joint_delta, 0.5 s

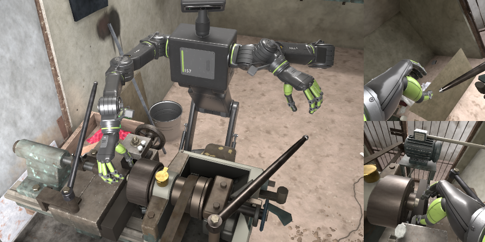R joints 99 6 -91 31 -87 54 -135, 745 -42 1116, 6 46 -89, 99 -17 -2, 49, tips 12 7 124, 21 64 125, 4 78 125, -12 92 122, -27 92 108. L joints 139 65 -108 110 51 -116 81, 442 468 1274, 18 38 -91, -40 -81 -42, 47, tips 15 -16 124, 21 -77 125, 3 -78 125, -12 -79 122, -27 -80 109. Torso joints 438. Camera 1326 412 1940, -70 -29 -66, -35 94 -4

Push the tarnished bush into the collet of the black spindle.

R500500500500500500500469t503530501i501499501m500500500r500500500l499500500 L500500500500500500500501t500500500i501500500m500500500r500500500l500500500
